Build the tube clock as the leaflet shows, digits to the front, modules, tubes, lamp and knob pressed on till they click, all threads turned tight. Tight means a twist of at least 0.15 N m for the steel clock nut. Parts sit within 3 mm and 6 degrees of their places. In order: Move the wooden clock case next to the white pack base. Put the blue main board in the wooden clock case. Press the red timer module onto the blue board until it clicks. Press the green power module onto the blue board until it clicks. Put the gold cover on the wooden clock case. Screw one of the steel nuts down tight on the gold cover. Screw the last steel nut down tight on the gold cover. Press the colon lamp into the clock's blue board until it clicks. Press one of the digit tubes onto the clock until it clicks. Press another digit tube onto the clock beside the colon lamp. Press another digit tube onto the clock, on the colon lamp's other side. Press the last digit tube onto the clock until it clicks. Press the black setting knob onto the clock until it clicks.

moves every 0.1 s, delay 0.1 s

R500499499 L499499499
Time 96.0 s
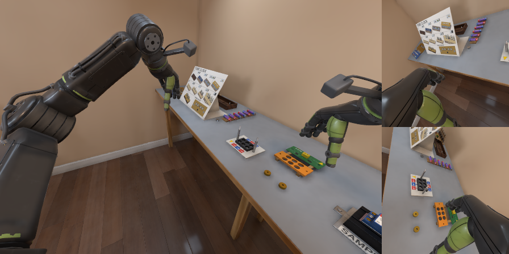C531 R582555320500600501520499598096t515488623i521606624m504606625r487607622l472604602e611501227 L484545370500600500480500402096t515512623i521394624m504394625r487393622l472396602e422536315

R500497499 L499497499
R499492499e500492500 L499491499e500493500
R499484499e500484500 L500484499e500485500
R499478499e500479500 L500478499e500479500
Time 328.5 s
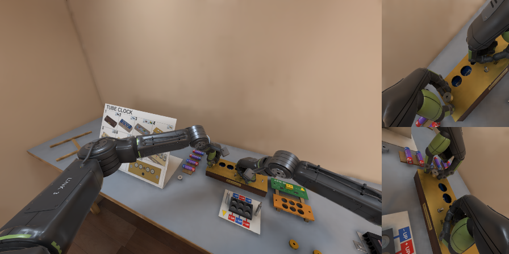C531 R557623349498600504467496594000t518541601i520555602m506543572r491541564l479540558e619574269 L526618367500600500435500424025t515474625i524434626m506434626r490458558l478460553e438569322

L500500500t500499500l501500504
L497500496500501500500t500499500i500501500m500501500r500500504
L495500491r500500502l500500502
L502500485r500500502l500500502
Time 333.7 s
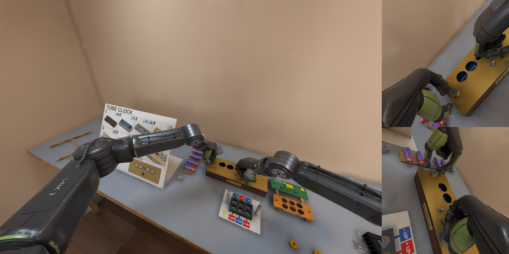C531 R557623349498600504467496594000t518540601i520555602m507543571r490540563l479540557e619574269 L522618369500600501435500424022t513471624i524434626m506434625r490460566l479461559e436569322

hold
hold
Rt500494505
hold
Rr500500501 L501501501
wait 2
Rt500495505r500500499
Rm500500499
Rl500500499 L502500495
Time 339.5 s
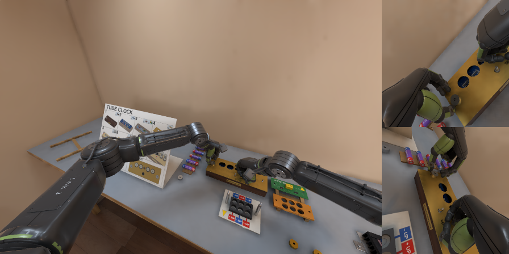C531 R557623349498600504467496594000t517540601i520555602m507544571r490541563l479540557e619574269 L525618371499600500435500424025t515474625i524434625m506434625r490460566l479461559e440569323

R502523494r500500499l500500499 Lt501500500e491502498
Rm500500499
L501501501
Rt500494505
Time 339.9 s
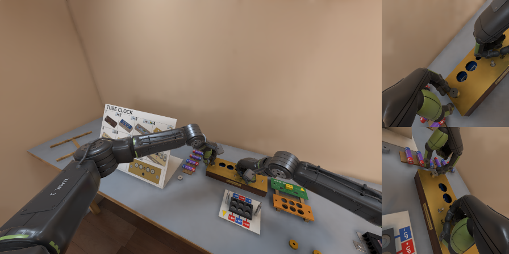C531 R557623349498600504467496594000t518540601i520555602m507544571r490541563l478540556e619574269 L522618369499600500435500424023t515472624i524434625m506434625r490460566l479461559e436569322

Rm500500501l501500501
Rr500500501 L501500499
L504500492
L508501484
L513502478500501500500
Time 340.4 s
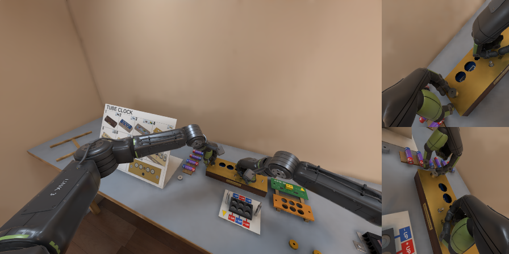C531 R557623349498600504467496594000t518540601i520555602m507544571r490541563l479540557e619574269 L523618368499600500435500424024t515472624i524432625m506434625r490460566l479461559e436569322

L517502479i500506499
L519501498i499506499
L516501520i500502500m500509498
L504500524i500500501m500504499e509496501
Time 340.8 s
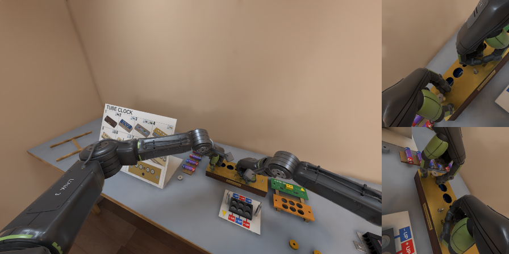C531 R557623349498600504467496594000t518540601i520555602m507544571r490541563l479540557e619574269 L529618362499600501435500424025t515472624i524434625m506431626r490460566l479461559e440570323

Rt500495505 L491500516i500499500m500501500
Rr500500499 L485500515m500499500
Rm500500499l500500499 L483500516t493497499
L477501505t491492498
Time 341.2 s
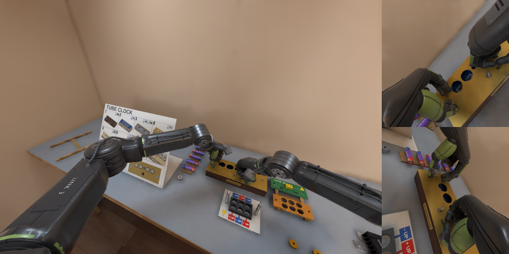C531 R557623349498600504467496594000t518541601i520556602m507544571r490541563l479540557e618574269 L528618369499600500435499424030t522479625i524434625m506435625r490460566l479461559e442569323

L475501489t493490498
L491501482t499497499
Rt500494505 L512500483t501500500
L524500480t503502501
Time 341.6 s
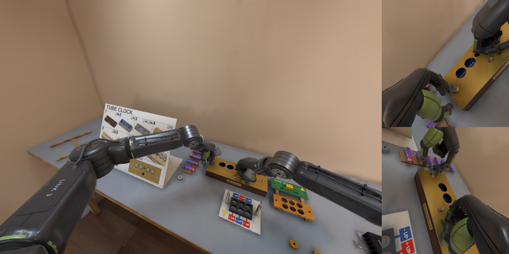C531 R558623349498600504467496594000t517540601i520555602m507544570r490541562l479540556e619574269 L520618367499600501435500424023t512471624i523432625m506434625r490460566l479461559e434569322

Rm499500501r500500501l500500501 L527501477i501506499
L522501497i501510499e519497503
L517501519i500503500m501509498
Rt500495505 L503500523i500500501
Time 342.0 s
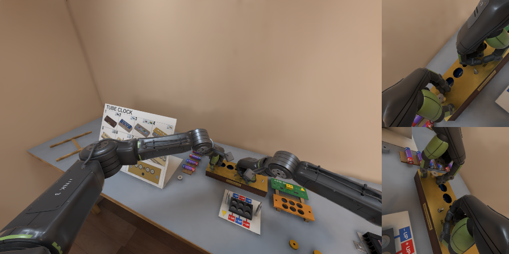C531 R557623349498600504467496594000t518540601i520555602m506544571r490541563l479540557e619574269 L529618362499600501435500424026t515473625i524434625m506431626r490460566l479461559e440569323

Rt500496505i499503505m500500499r500500499l500500499 L491500515i500499500m500501500
Rm500500498r500500498l500500498 L486500515t497498499i500499500
L485501516t494495499
Rt500495505i499503505m500500498 L478501504t492491498m500499500
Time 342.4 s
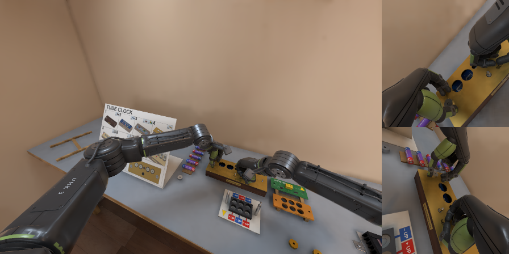C531 R557623349498600504467496594000t518541601i520556602m506544570r490541563l478540557e619574269 L528618370499600500435499424031t521480626i524434625m506435625r490460566l479461559e442569323

Rt500494505m500500499 L476500488t495490498
L492500482t500498500
Ri499504506m500500501r500500501l501500501 L512500483t502501500
Rm500500502 L523501480
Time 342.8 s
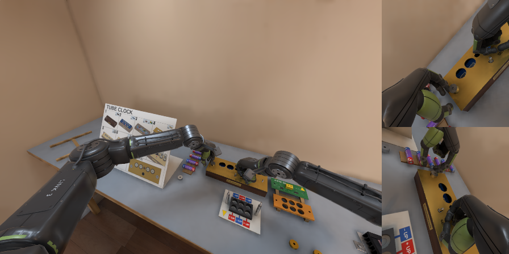C531 R558623349498600504467496594000t517540601i520555602m506544569r490541561l478540556e619574269 L521618367499600501435500424024t513471624i523431626m506434625r490460566l479461559e434570322

L525501478t501501500i501508498e516498503
Rm500500502r499500501l500500501 L523501497i500510498
Rt500495505 L520501516i500504499m501509498
Rr500500501 L504500523i500500501
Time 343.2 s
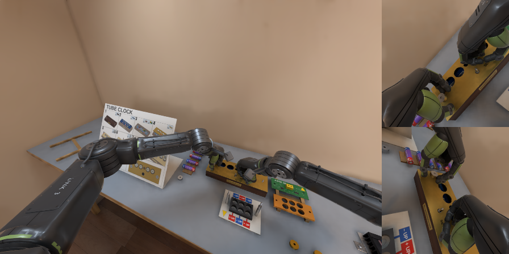C531 R557623349498600504467495594000t518540601i520555602m506544571r490541562l479540557e619574269 L529618363499600501435500424025t515473624i524434625m506431626r490460566l479461559e440569323

Rm500500501 L491500516i500498501m500501500
Rr500500501 L485500515
Rl500500501 L484501516
L477501505t489493499m500499500
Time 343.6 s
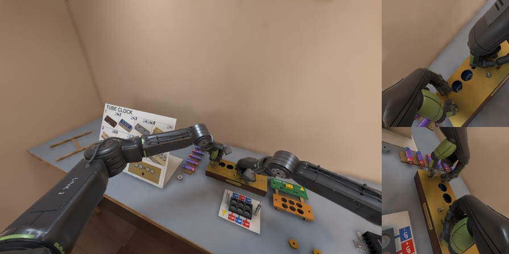C531 R557623350498600504467495594000t518540601i520556602m506544572r490541563l479540557e618574269 L528618369499600500435499424029t523478625i524434626m506434625r490460566l479461559e442569323

L474500491t490489498
L492501483t498496500
L513500483t501500500e505498501
L523500479t503502500e514497503
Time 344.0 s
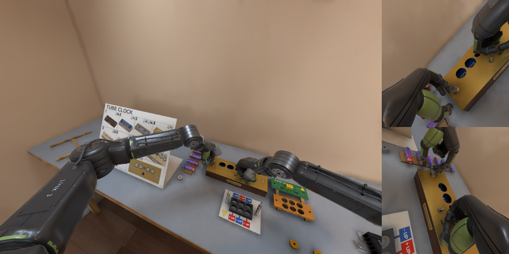C531 R558623349498600504467496594000t518540601i520555602m506544572r490541564l478540558e619574269 L521618367499600501435500424024t512471624i524431626m506434625r490460566l479461559e434570322

L525501477i501508498
L522501497t501501500i499509498
L517501519i500503499m501509498
L504500524i500499500
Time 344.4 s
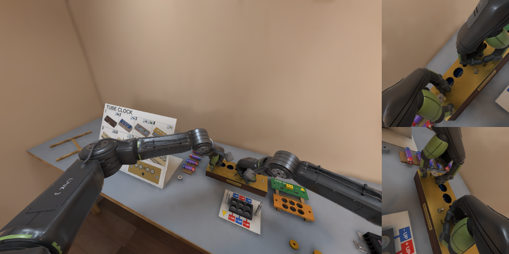C531 R557623349498600504467496594000t518540601i520555602m506544572r490541564l478540558e619574269 L529618362499600501435500424025t515473624i524435625m506431626r490460566l479461559e440569323

L491501516m500501500
L485501515
L485501516t493495499
L483500508t489492499
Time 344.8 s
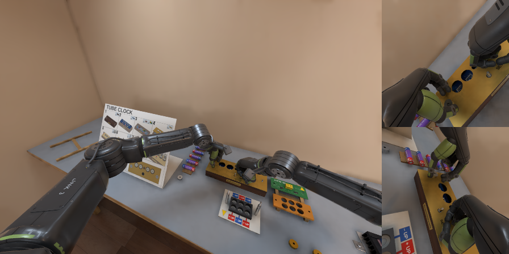C531 R557623350498600504467495594000t518540601i520555602m506544572r490541564l478540558e618574269 L528618369499600500435499424030t524479625i524434625m507434625r490460566l479461559e442570323

R502524494 L482500497t488488498
L490501492t498495499
Lt501500500
Lt503502500
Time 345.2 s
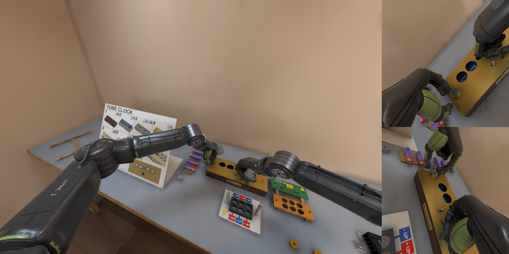C531 R557623349498600504467496594000t518540601i520555602m506544572r490541564l478540558e619574269 L522618369499600501435500424022t512471624i524434625m506434625r490460566l479461559e436570322

hold
L502500500t501501500
L505500492e499497500
L509500484e502496501
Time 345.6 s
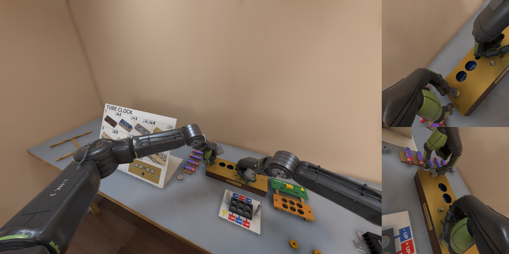C531 R557623349498600504467496594000t518540601i520555602m506544572r490541564l478540558e619574269 L522618369499600500435500424024t515472624i524434625m506434625r490460566l479461559e436570322

L514501479499500500500i500502500
L517501481i499506499
L520501498
L516501520i500501500m500508498
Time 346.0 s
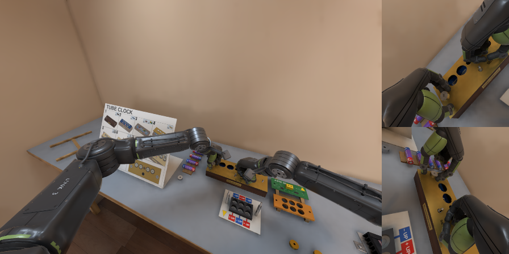C531 R557623349498600504467496594000t518540601i520555602m506544572r490541564l478540558e619574269 L528618362500600500435500424028t515473624i524433625m506427627r490460566l479461559e439569322

L503501523
L491501515m500501500
L485501515t498497500m500499500
L483501516t494496500
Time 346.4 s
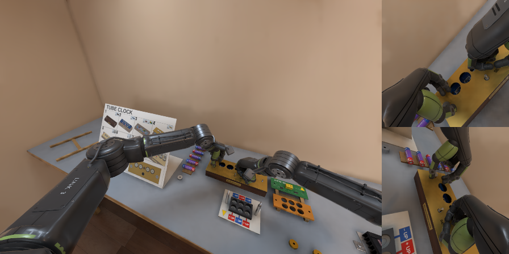C531 R557623349498600504467495594000t518540601i520555602m506544572r490541564l478540558e618574269 L530618368499600499435499424027t520476625i524434625m506435625r490460566l479461559e443569323

L476501505501499500500t490492499
L472501492t488488498
L492501483t497496499
L513500483t501500500e504497501
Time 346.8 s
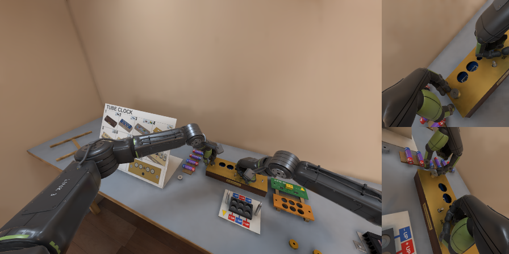C531 R557623349498600504467496594000t518540601i520555602m506544572r490541564l478540558e619574269 L521618369500600500435500424023t514472624i524434625m506433625r490460566l479461559e435570322

L523500479t503502500
L525500478i501507499
R502523494 L522501498t501501500i500507499
L517502519i500502499m501509498
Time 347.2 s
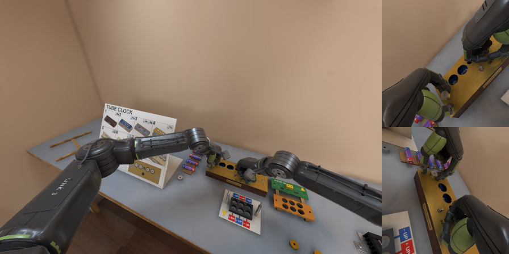C531 R557623349498600504467496594000t518539601i520555602m506544572r490541564l478540558e619574268 L527618362500600501436500423028t515472624i524433626m506426627r490460566l479461559e438569322

L503501523m500503499
L491500516i500499500m500501500
L485500515
L484501516t493496499
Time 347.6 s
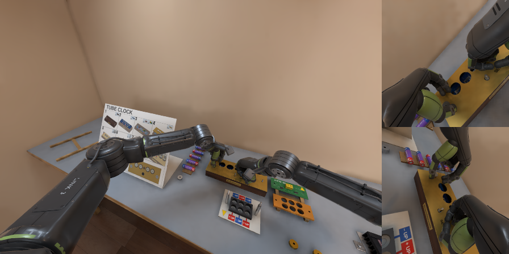C531 R557623349498600504467496594000t518540601i520555602m506544572r490541564l478540558e618574269 L530618368500600500435500424027t521476625i524435625m506435625r490460566l479461559e443570323

L476501505t489492499m500499500
L471500492t487488498
L492500483t497495499e485497498
L513500483t501500500
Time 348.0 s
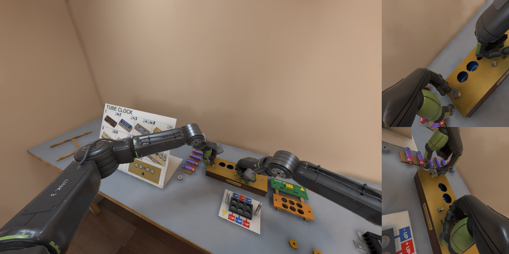C531 R557623349498600504467496594000t518540601i520555602m506544572r490541564l478540558e619574269 L521618369500600500435500424024t513472624i524434625m506434625r490460566l479461559e435570322

L523501480
L525501477t502502501i500507499
L522501498i499507499
L517501519i500502500m500509498
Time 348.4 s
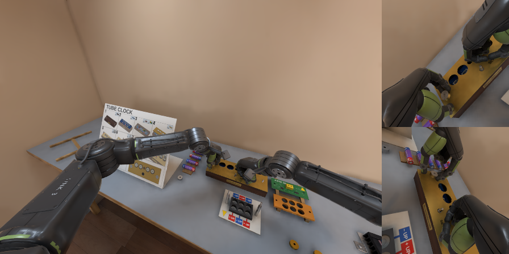C531 R557623349498600504467496594000t518539601i520555602m506544572r490541564l478540558e619574268 L527618362500600501436500423028t514472624i524433625m506426627r490460566l479461559e438569322

L503500523i500499500m500503500
L491501516i500499500m500501500
L485501515t498497499i500499500
L485501516t493495499m500499500
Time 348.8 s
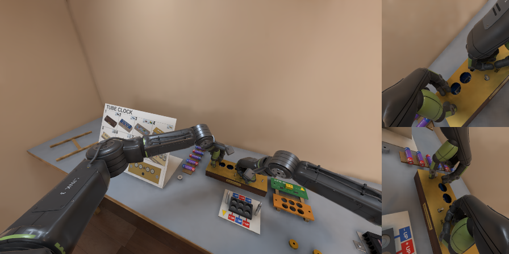C531 R557623349498600504467496594000t518540601i520555602m506544572r490541564l478540558e618574269 L530618368500600500435500424028t521477625i524434625m506434625r490460566l479461559e443570323

L483501508t489492498
R502524494 L480500499t487489498
L490501493t495493498e488497499
Lt501500500
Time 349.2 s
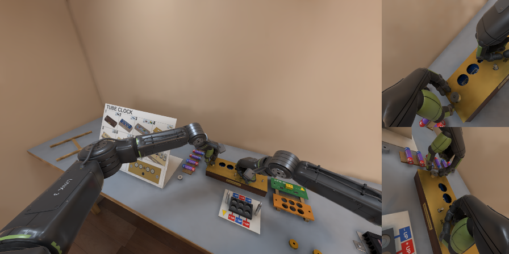C531 R557623349498600504467496594000t518540601i520555602m506544572r490541564l478540558e619574269 L523618370500600500436500424024t514472624i524434625m506434625r490460566l479461559e437570322

L501500500
hold
L500499501
L502491500
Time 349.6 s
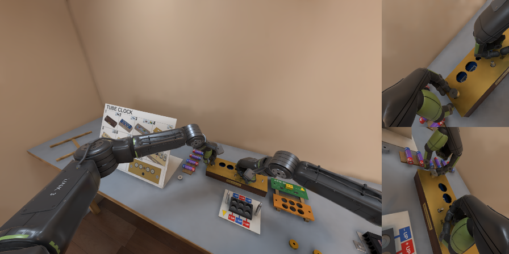C531 R557623349498600504467496594000t518540601i520555602m506544572r490541564l478540558e619574269 L522618369500600500435500424023t514472624i524434625m506433625r490460566l479461559e436569322

L504483498
L508481496
L511484495
L508491496
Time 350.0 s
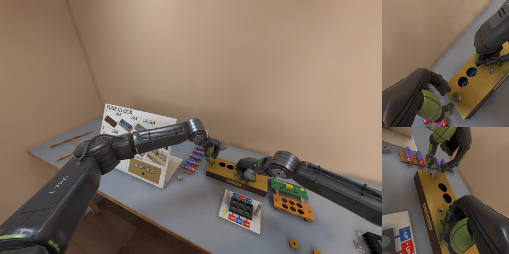C531 R557623349498600504467496594000t518540601i520555602m506544572r490541564l478540558e619574269 L525611368500600500435500424023t515472624i524434625m506433625r490460566l479461559e437567323

L503497499
hold
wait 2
Lt500505501i499494501m500504498
Lt500517503i498481503m499516486
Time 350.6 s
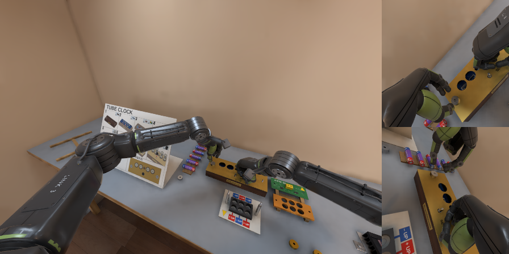C531 R557623349498600504467496594000t518540601i520555602m506544572r490541564l478540558e619574269 L526610367500600500435500424023t515472624i524434625m506433625r490460566l479461559e439565323

Lt500530501i496469501m499521469
Lt501534498i495468497m500519459
Lt501525496i494479495m501507465
Li495490497m501502482
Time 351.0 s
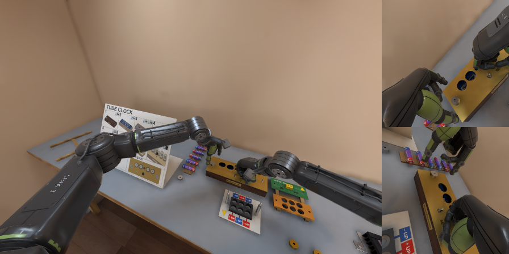C531 R557623349498600504467496594000t518540601i520555602m506544572r490541564l478540558e619574269 L526610367500600500435500424054t515499626i520405627m505455596r490460566l479461559e439565323

Lm500501493
Lm500500496
hold
hold
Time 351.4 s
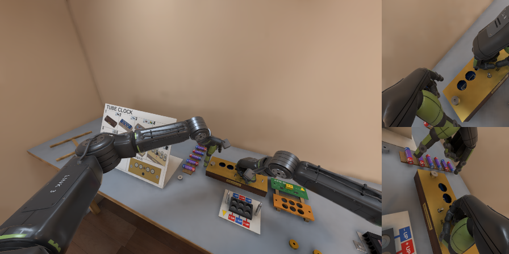C531 R557623349498600504467496594000t518540601i520555602m506544572r490541564l478540558e619574269 L526610367500600500435500424071t515512623i515394624m506457576r490460566l479461559e439565323

L501502501500496501500t500492502i500508502
L500503501500491501500t500484500i500516500
L500504501500487500500t500483498i500516499
L500505501500485500500t500488494i500512493
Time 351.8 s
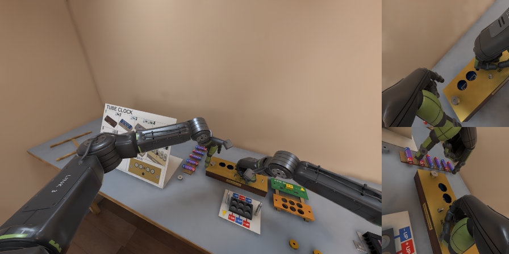C531 R557623349498600504467496594000t518540601i520555602m506544572r490541564l478540558e619574269 L526610367499600500440500420061t515505624i515403626m506456574r490460566l479461559e440565323

L500505501500484500500t500489488i501513483
L500505501500484500500t501490486i501511485
L500505501500484500500t501488488i501509489
L500505501500484501500t501489494i500505498e512498501
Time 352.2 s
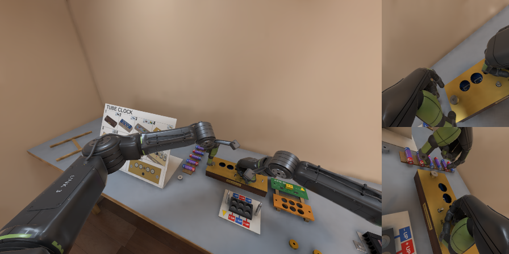C531 R557623349498600504467496594000t518540601i520555602m506544572r490541564l478540558e619574269 L526612367500600500461500408033t516488613i516422611m506456574r490460566l479461559e443566323

L500506501500484501500t500497498i500501499m500500499r500500499e513498501
L500505501500484500500t500496499i500504500m500500501r499500500
L500505501500484500500i501504500m500500501
L500504501500485501500m500500501
